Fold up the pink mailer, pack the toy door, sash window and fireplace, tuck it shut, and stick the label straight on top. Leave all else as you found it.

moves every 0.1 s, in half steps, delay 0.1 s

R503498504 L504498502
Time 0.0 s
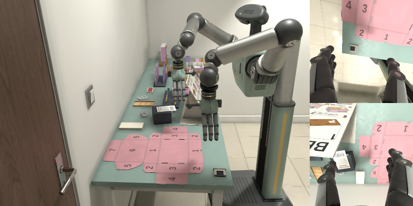C524 R529651622500600500500500400126t500425645i523574647m500574647r477574647e560564690 L552654524499600500501500600126t500576645i523426647m500426647r477426647e625555521

R503496504 L504494502
R502488501e500492496 L501488503e496490500
R502478501e500480496 L501478503e494480499
R504470502e499470497 L504468502e494470499
R503460504e499464497 L504460502e496462500
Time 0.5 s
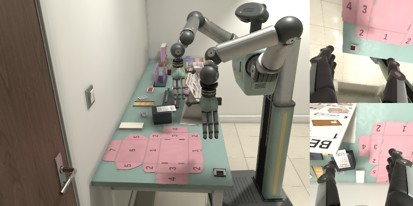C524 R529647622500600500500500400126t500425645i523574647m500574647r477574647e561560690 L552650523499600500501500600126t500576645i523426647m500426647r477426647e625551521

R503452504e500458496 L503452504e497458501
R503444504e503454495 L503444504e498454504
R502450501e502458496 L502450501e496456503
R502458501e500462496 L502456501e496460500
R502462501e500462496 L501458503e494462499
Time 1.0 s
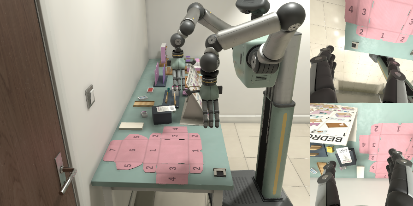C524 R529633622500600500500500400126t500425645i523574647m500574647r477574647e561548690 L552636524499600500501500600126t500576645i523426647m500426647r477426647e625539522

R502458501e500460496 L501456503e496460500
R503460504e499462497 L504460502e496460500
R504458504e499462497 L504458502e496460500
R503458504e499462497 L501458503e494460499
R504458502e500462496 L503458504e494462499
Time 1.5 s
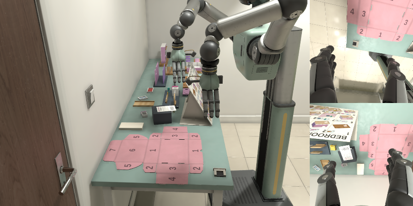C524 R529622622500600500500500400126t500425645i523574647m500574647r477574647e561537690 L552625524499600500501500600126t500576645i523426647m500426647r477426647e625528522

R502460501e500462496 L504458502e496460500
R502458501e500462496 L504458502e496460500
R503460504e497462496 L502458501e494460499
R503460504e497462496 L501458503e494460499
R503456504e500460496 L503456504e496460500
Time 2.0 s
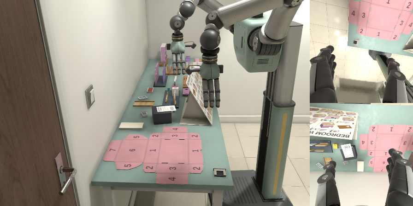C524 R529612622500600500500500400126t500425645i523574647m500574647r477574647e561526690 L552614523499600500501500600126t500576645i523426647m500426647r477426647e625516522

R504456502e500460496 L503458504e496460500
R504458502e500460496 L504458502e496460500
R503460504e500462496 L504458502e494462499
R503460504e500462496 L504458502e496462500
R503460504e498464495 L501460503e494462499
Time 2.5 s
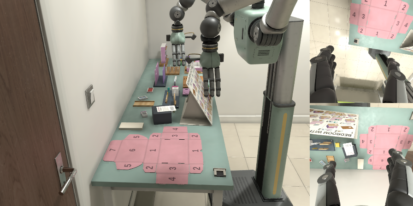C524 R529601622500600500500500400126t500425645i523574647m500574647r477574647e561515690 L552603523499600500501500600126t500576645i523426647m500426647r477426647e625505522

R502460501e497464496 L501460503e494460499
R502468501e496466496 L503466504e493464496
R503478504e496474496 L504476502e492472494
R503486504 L504486502
hold
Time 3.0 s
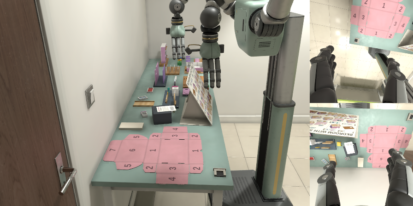C524 R529594622500600500500500400126t500425645i523574647m500574647r477574647e560507690 L552596523499600500501500600126t500576645i523426647m500426647r477426647e625497521

hold
hold
hold
hold
B499503499
B498509497
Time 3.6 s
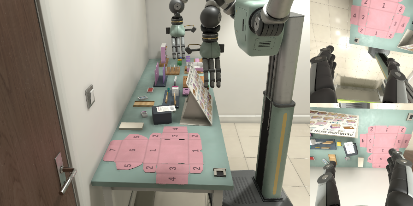C524 R529594622500600500500500400126t500425645i523574647m500574647r477574647e561507690 L552596523499600500501500600126t500576645i523426647m500426647r477426647e625497521

B497517495
B496523493
B494530491
B493535490
B492540488
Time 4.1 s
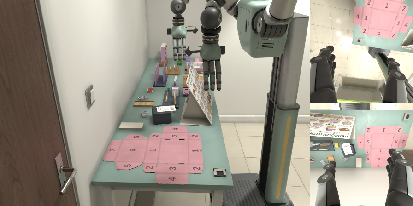C524 R531593610500600500497500400126t500425645i523574647m500574647r477574647e564507678 L551596510499600500504500600126t500576645i523426647m500426647r477426647e624497507

B492544486
B491548485
B491552484
B490555483
B490558483
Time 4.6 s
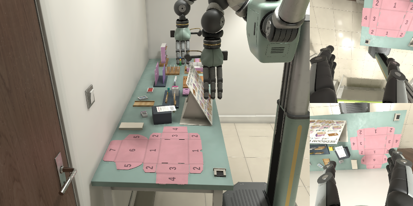C524 R534593589500600500491500400126t500425645i523574647m500574647r477574647e571507656 L547596489499600500510500599126t500576645i523426647m500426647r477426647e620497482

B489559483
B489560482
B489560481
B490558482
B490556483
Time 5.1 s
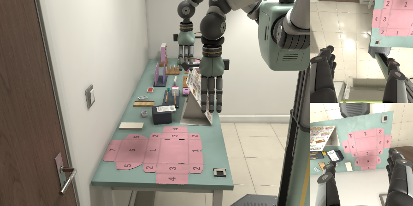C524 R536593566500600500485500401126t500425645i523574647m500574647r477574647e577507629 L543596465499600500516500599126t500576645i523426647m500426647r477426647e614497452

B490553484
B490550485
B491548486
R505498503 B492543487
B493538488
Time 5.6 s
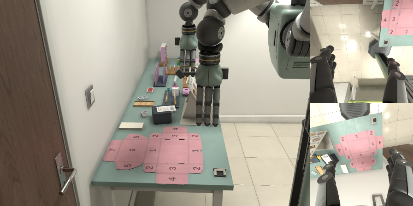C524 R536593544500600500479500402126t500425645i523574647m500574647r477574647e581507606 L537596443499600500522500597126t500576645i523426647m500426647r477426647e608497427

B494532490
B495525492
B496519494
B497513496
B499506498
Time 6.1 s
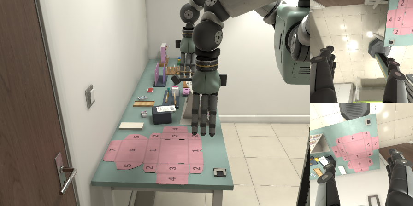C524 R536594537500600500476500403126t500425645i523574647m500574647r477574647e583507595 L534596435499600500525500597126t500576645i523426647m500426647r477426647e605497415

hold
hold
hold
hold
hold
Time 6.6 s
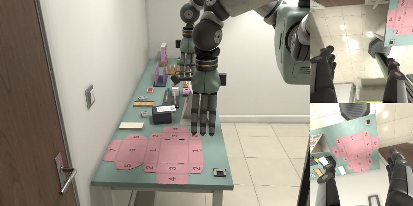C524 R536594537500600500476500403126t500425645i523574647m500574647r477574647e582507595 L534596435499600500525500597126t500576645i523426647m500426647r477426647e604497415

hold
hold
hold
hold
R517538493500498500500t500502500i500498500m500498500r500498500
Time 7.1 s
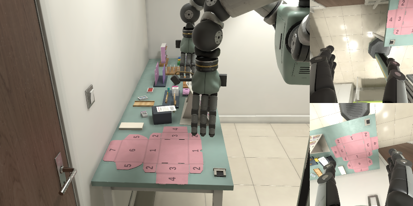C524 R536593536500600500476500403126t500425645i523574647m500574647r477574647e582507595 L534596435499600500525500597126t500576645i523426647m500426647r477426647e604497415

R529576481t500506500i500494500m500494500r500494500
R535592475500496500500t500509500i500491500m500491500r500491500
R533590474t500510500i500490500m500490500r500490500
R532588476499496502500t500510499i500490499m500490499r500490499e476546486
R533588478t500508499i500490499m500490499r500490499e478546482
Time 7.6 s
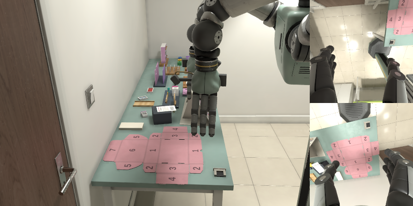C524 R543617530500600500479501402106t500437645i523560647m500560647r477560647e575519593 L534596435499600500525500597126t500576645i523426647m500426647r477426647e604497415

R535588479499496502500t500506500i500490500m500490500r500490500e478550478
R536590477t500506500i500490500m500490500r500490500e478556476
R534590477500498500500t500507500i500489500m500489500r500489500e481558471
R531588478500496500500t500508500i500490500m500490500r500490500e484558470
R531588478t500509500i500495500m500495500r500495500e486558471
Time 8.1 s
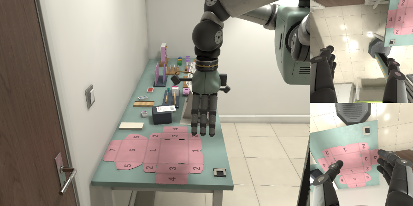C524 R553645523500600501482501402079t500447645i523544646m500544646r477544646e570534586 L534596435499600500525500597126t500576645i523426647m500426647r477426647e604497415

R534590477499496502500t500509499i500496500m500496500r500496500e488562465
R533588478t500506500i500499500m500499500r500499500
R536592477497496501500t500503500i500495500m500495500r500495500e493592474
R533588478t500499500i500499500m500499500r500499500e494610490
R533588478500496500500t500502500e503620490
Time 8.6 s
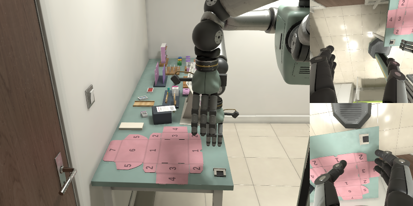C524 R561670516500600500485500401070t500453645i523540647m500540647r477540647e567556579 L534596435499600500525500597126t500576645i523426647m500426647r477426647e604497415

R533590478t500501500i500501500m500501500r500501500e512622488
R532584480t500510500i500496500m500496500r500496500e520614487
R521548488499498502500t500501500i500501500m500501500r500501500e514564494
Rt500501500i500501500m500501500r500501500e505522498
Rt500500499
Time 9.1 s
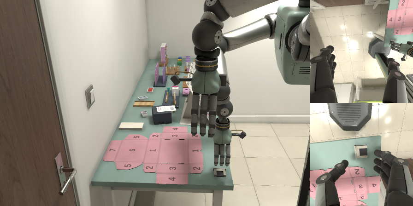C524 R566684512500600500487500401066t500457645i523540647m500540647r477540647e570578577 L534596435499600500525500597126t500576645i523426647m500426647r477426647e604497415

R501498503t500501500
hold
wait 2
R503496504
hold
hold
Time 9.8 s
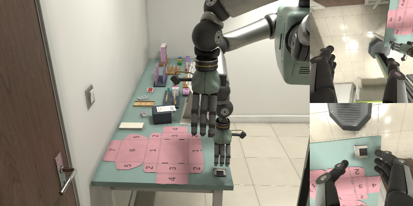C524 R566684512500600500487500401065t500458645i523541646m500541646r477541646e570578578 L534596435499600500525500597126t500576645i523426647m500426647r477426647e604497415

hold
R501538503e513542497
R500574504e522568491
R502576505503502499500e525564486
R503560504e523554489
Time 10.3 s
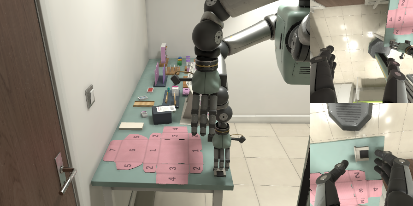C524 R565696513501600501487501401065t500458645i523541646m500541646r477541646e574589577 L534596435499600500525500597126t500576645i523426647m500426647r477426647e604497415

R504542502e520542496
R503528504e514530498
R503514504
R503508504
hold
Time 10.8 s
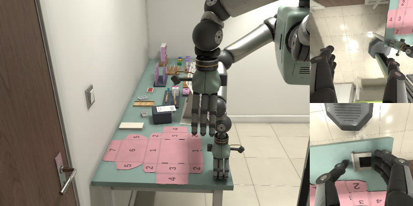C524 R565702513500600500486500401065t500458645i523540646m500540646r477540646e577595577 L534596435499600500525500597126t500576645i523426647m500426647r477426647e604497415

Ri500501501
R503506504t500502500i500498501m500498501r500498501
R503500504t500505500i500495501m500495501r500495501
R503496504502500501500t500509499i500491500m500491500r500491500
R503496504t500511500i500489500m500489500r500489500
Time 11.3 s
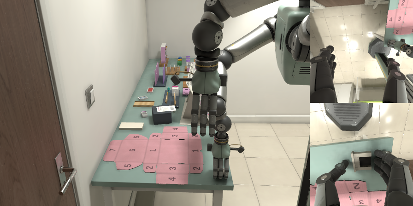C524 R565702513500600499486499401060t500460645i523538647m500538647r477538647e576595577 L534596435499600500525500597126t500576645i523426647m500426647r477426647e604497415

R504496502t500508500i500493500m500493500r500493500
Rt500505500i500498500m500498500r500498500
Rt500508498i500496499m500496499r500496499
Rt500511498i500494499m500495499r500494499
Rt500510498
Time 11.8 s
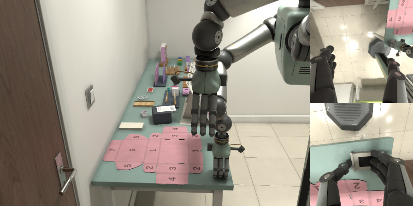C524 R566701513500600500486500401042t500469645i523530647m500528646r477530647e576595577 L534596435499600500525500597126t500576645i523426647m500426647r477426647e604497415

Rt500510498i500492499m500496500r500492499
hold
R502492501i500491498r500491498
R502462501
R504434506
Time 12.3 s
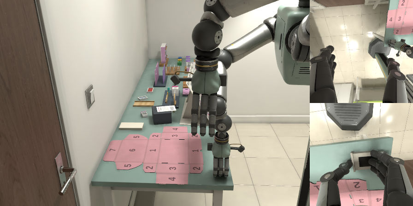C524 R565698513500600500486500401038t500470645i523530647m500526646r477530647e576593578 L534596435499600500525500597126t500576645i523426647m500426647r477426647e604497415

R505434527498506499500
R506452550498512499500
R509476576500516500500
R511494595501520498500
R512500606501524498500e508496597
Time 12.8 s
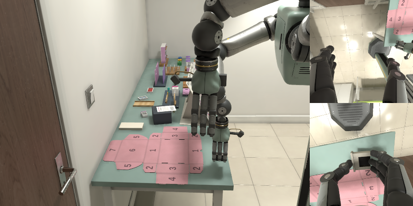C524 R567688531500600500473500404038t500470645i523530647m500526646r477530647e573589596 L534596435499600500525500597126t500576645i523426647m500426647r477426647e604497415

R513502605500524500500e512492597
R513502605500524500500
R516500604500524500500
R514500603500522500500
R512502606501524498500
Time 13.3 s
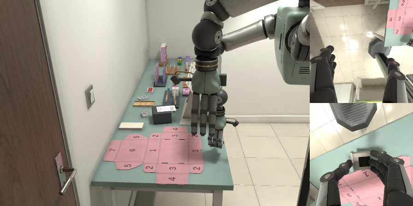C524 R570688560500600499452499412038t500470645i523530647m500526646r477530647e580588624 L534596435499600500525500597126t500576645i523426647m500426647r477426647e604497415

R513500605501524498500e542484587
R513500605500524500500e549482587
R513500605502524501500e553482582
R514502607502524501500e559482578
R512502606500522500500
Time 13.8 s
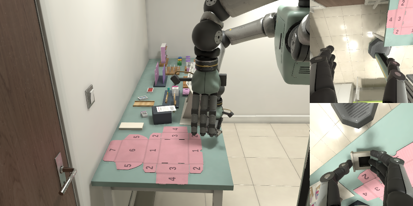C524 R573689585500600500435500424038t500470645i523530647m500526646r477530647e594583648 L534596435499600500525500597126t500576645i523426647m500426647r477426647e604497415

R514500603500522500500
R514502603500524500500
R512506597500522500500
R508520573500516500500
R507534544500510500500e520506510
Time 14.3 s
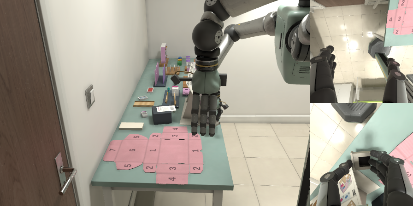C524 R576692612500600499421500439038t500470645i523530647m500526646r477530647e612580663 L534596435499600500525500597126t500576645i523426647m500426647r477426647e604497415

R505544522e502514496
R502544505
R503536499
R503524499
hold
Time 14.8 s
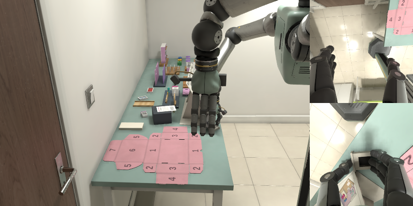C524 R576701613501600499420500440038t500470645i523530647m500526646r477530647e612584661 L534596435499600500525500597126t500576645i523426647m500426647r477426647e604497415

R503502499
hold
hold
Rt500508498i500494499m500499500r500494499
Rt500503500i500498500r500498500
Rt500499500i500501500m500501500r500501500
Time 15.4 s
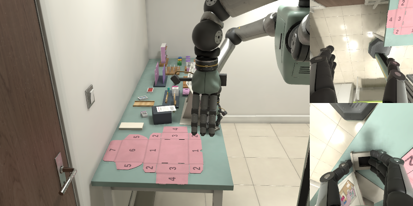C524 R576701613500600499420500440039t500468645i523530647m500525646r477530647e612584661 L534596435499600500525500597126t500576645i523426647m500426647r477426647e604497415

hold
Ri500501500m500502500r500501500
Rt500499500i500501500r500501500
Rt500497500i500503500m500505501r500503500
Rt500493500i500507500m500512501r500507500
Rt500493500i500509500m500514501r500509500
Ri500509500m500508500r500509500
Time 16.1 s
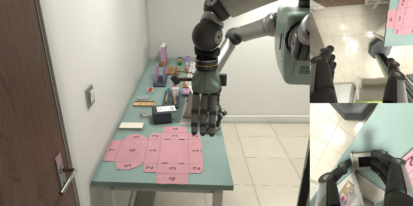C524 R576702613500600499420500440055t500463645i523536647m500536647r477536647e612584661 L534596435499600500525500597126t500576645i523426647m500426647r477426647e604497415

Ri500507500r500507500
Rr500505500
hold
hold
R502494501i500500499r500501500
R502472501r500499500
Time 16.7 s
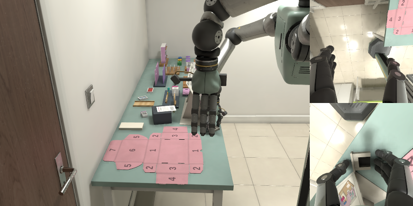C524 R576700613500600499420500440061t500460645i523542646m500539646r477542647e612584661 L534596435499600500525500597126t500576645i523426647m500426647r477426647e604497415

R500448500i500497500r500497500
R496438500500502500500i500497501r500496500
R489442495499504502500
R465452485499510506500e482478496
R442466473499518511500i500499500e468488484
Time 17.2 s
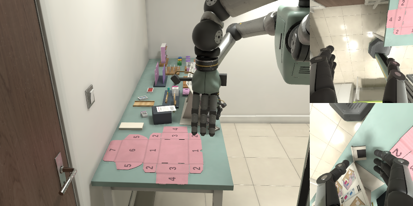C524 R572687612498600499418498443061t500460645i523539647m500539646r477539647e612577664 L534596435499600500525500597126t500576645i523426647m500426647r477426647e604497415

R419474465499524515500e459498475
R412480461498526517500e455504469
R410482460497526519500
R409482464497526519500
R413482477497526519500
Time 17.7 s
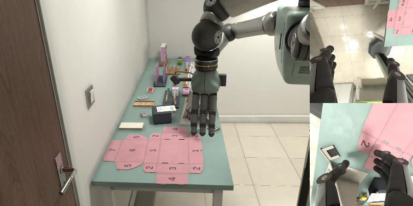C524 R545681601481598500407482467061t500460645i523539647m500539646r477539647e601578656 L534596435499600500525500597126t500576645i523426647m500426647r477426647e604497415

R410480489497528521500
R412482506497528519500e477500480
R410480520497528519500e479496483
R408478533497528521500e485498486
R411480541497528521500e488502488
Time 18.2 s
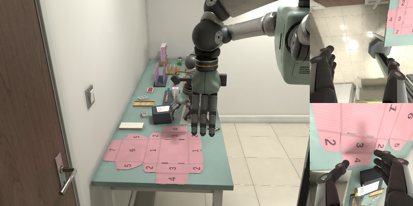C524 R522676604466594504406466490061t500460645i523539647m500539646r477539647e595578650 L534596435499600500525500597126t500576645i523426647m500426647r477426647e604497415

R413482544498528521500e488502488
R411480545498528521500e483504480
R412480543497528519500e480506477
R414482542497528519500e477508471
R412482543498528521500e476508468
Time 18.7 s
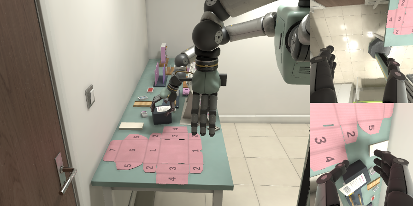C524 R496671616452587513414451516061t500460645i523539647m500539646r477539647e590579645 L534596435499600500525500597126t500576645i523426647m500426647r477426647e604497415

R417480542499528520500e472508462
R453488523498516513500
R488494507
hold
hold
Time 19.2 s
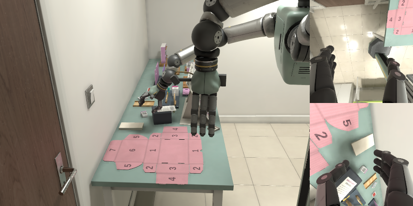C524 R484669621446582518422443527061t500460645i523539647m500539646r477539647e587580641 L534596435499600500525500597126t500576645i523426647m500426647r477426647e605497415

hold
hold
hold
R503500499
R503498499
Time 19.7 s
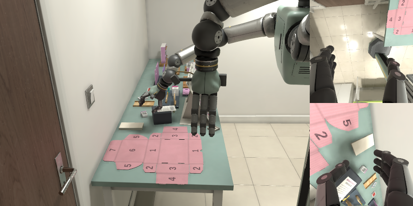C524 R484669621446582518422443527061t500460645i523539647m500539646r477539647e587581641 L534596435499600500525500597126t500576645i523426647m500426647r477426647e605497415

hold
hold
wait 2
L500500500502496501500
L498502499501492503500
L496502496503486504500
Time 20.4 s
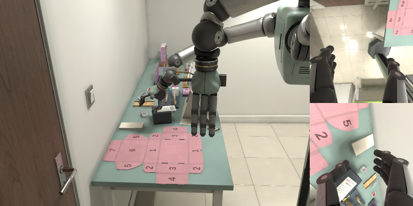C524 R484669621446582518422443527061t500460645i523539647m500539646r477539647e587581640 L533597435498600501521500598126t500576645i523426647m500426647r477426647e605498414

L492504494504480504500
L488508492506474505500
L485512490508468506500
L482514491510464507500
L480518490512458508500
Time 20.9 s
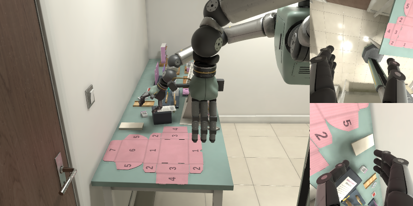C524 R484669621446582518422443527061t500460645i523539647m500539646r477539647e587581640 L528600432492599507492492599126t500576645i523426647m500426647r477426647e605504409

L477522488514452507500
L474524489516448508500
L471528490517444506500
L470534489521440503500
L468538493523436503500
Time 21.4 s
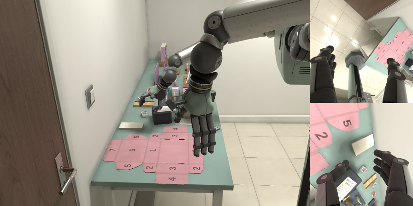C524 R485669621446582518422443527061t500460645i523539647m500539646r477539647e587581640 L520608429480596518444474579126t500576645i523426647m500426647r477426647e606518400

L466542497524434501500
L467546499526432497500e486576473
L464552505529428496500e482582478
L463554511529428495500e482584482
L463558517531428491500e474588489
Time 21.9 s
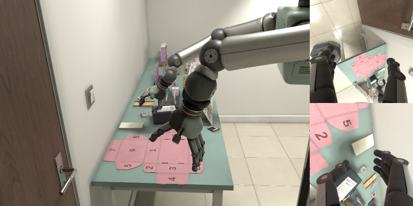C524 R485669621446582518422443527061t500460645i523539647m500539646r477539647e587581640 L508623430469591527408464518126t500576645i523426647m500426647r477426647e603538393

L463560526533428487500e472592493
L463562533534428486500e471588499
L461564543535428484500e468592506
L462566550536430482500e467590513
L460564558537430480500e463586520
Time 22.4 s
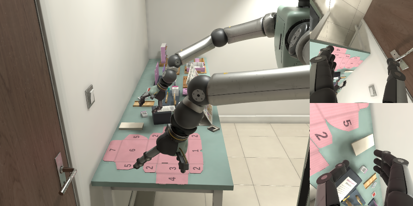C524 R484669621446582518422443527061t500460645i523539647m500539646r477539647e587580641 L498639438463587533414481453126t500576645i523426647m500426647r477426647e595561394

L462560568535432479500e455582527
L465558576534434477500e455578533
L466556582532438476500e454576540
L467550584532440476500e454568544
L469546590530442475500e454562549
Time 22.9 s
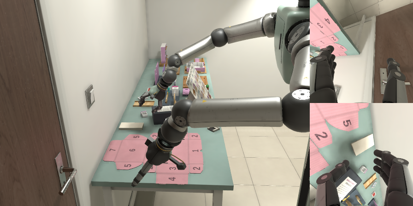C524 R484669621446582518422443527061t500460645i523539647m500539646r477539647e587580641 L487656459461584538457520412126t500576645i523426647m500426647r477426647e584581403

L473538591529446478500e455556551
L475534595527450478500e456550554
L479528592524454478500e455542556
L483522594521456479500e456536557
L486518591520458481500e460532558
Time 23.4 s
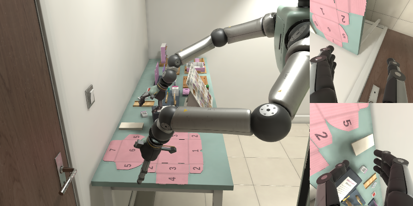C524 R484669621446582518422443527061t500460645i523539647m500539646r477539647e587581641 L480665484460582540507546412126t500576645i523426647m500426647r477426647e572593417

L487514585520462483500e464526556
L490510580517466484500e464522554
L491506576516468486500e467518553
L494504571513472487500e471514550
L498504564511476487500e474512548
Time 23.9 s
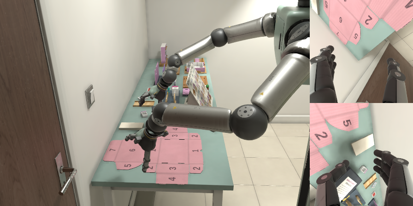C524 R484669621446582518422443527061t500460645i523539647m500539646r477539647e587580641 L476669506460582541541556428126t500576645i523426647m500426647r477426647e564598430

L497500556510480489500e477510542
L499498547509482491500e481504533
L500498536507486495500e486504529
L501498530506490496500e490504524
L502498519504492497500
